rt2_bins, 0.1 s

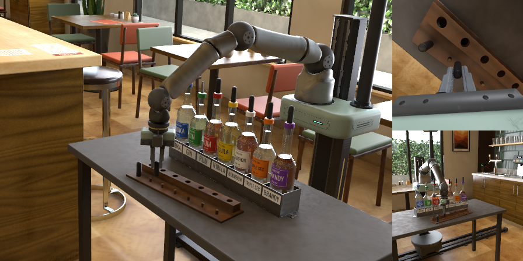R 712 -81 77, 0 0 -100, -79 61 0, 16. Base. Camera 1641 1233 749, -60 -73 -32, -78 62 6

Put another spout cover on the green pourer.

0 120 126 143 128 128 128 255 128 128 128
